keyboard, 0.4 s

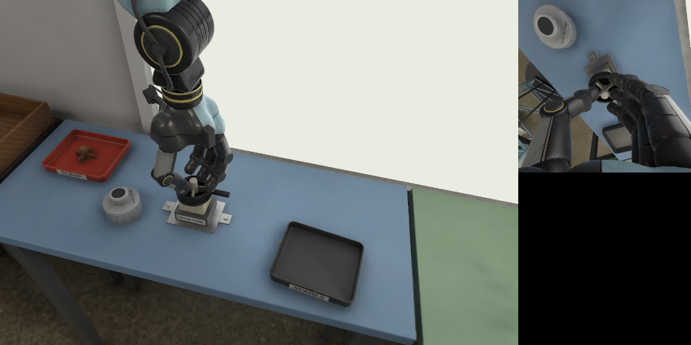R -100 500 467, -1 100 0, 71 0 70, 19, tips 0 -22 175, 30 16 178, 0 20 178, -30 16 177. Camera 605, 3 72 70, 100 -5 0

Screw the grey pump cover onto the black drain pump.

> r17 z19 thumb 0 -11 0 index 0 12 0 middle 0 11 0 ring 0 13 0
